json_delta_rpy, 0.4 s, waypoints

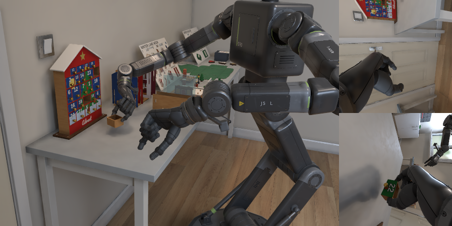R 527 -197 69, 60 38 -70, -55 84 -2, 30, tips 15 15 124, 15 75 125, 6 44 70, -10 40 62, -21 40 56. L 519 375 200, 66 23 -71, -34 94 -1, 28, tips 15 -17 124, 15 -76 125, 6 -44 74, -10 -40 66, -22 -39 59. Base. Camera 672 1113 587, -25 -90 -35, -96 26 3

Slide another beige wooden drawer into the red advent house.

{"right": {"position": {"x": 19.2, "y": -21.8, "z": 46.3}, "rotation": {"roll": 2.5, "pitch": -2.7, "yaw": -30.2}, "grip": 0.16, "thumb": {"thumb_x": 2.0, "thumb_y": 27.9, "thumb_z": -6.0}, "index": {"index_x": 3.0, "index_y": -25.7, "index_z": -7.0}, "middle": {"middle_x": 0.0, "middle_y": 0.0, "middle_z": -4.9}, "ring": {"ring_x": 0.1, "ring_y": 0.9, "ring_z": -4.5}, "little": {"little_x": -0.3, "little_y": 0.8, "little_z": -3.2}}, "left": {"position": {"x": -1.3, "y": -0.7, "z": 0.7}, "thumb": {"thumb_x": 0.4, "thumb_y": 0.8, "thumb_z": 0.0}, "index": {"index_x": -0.4, "index_y": 0.0, "index_z": 0.5}, "middle": {"middle_x": 0.0, "middle_y": 0.0, "middle_z": 0.1}, "ring": {"ring_x": 0.0, "ring_y": 0.0, "ring_z": -0.2}, "little": {"little_x": 0.1, "little_y": -0.1, "little_z": -0.3}}, "base": {"forward": -0.1, "left": 0.1, "turn_left": 0.0}}
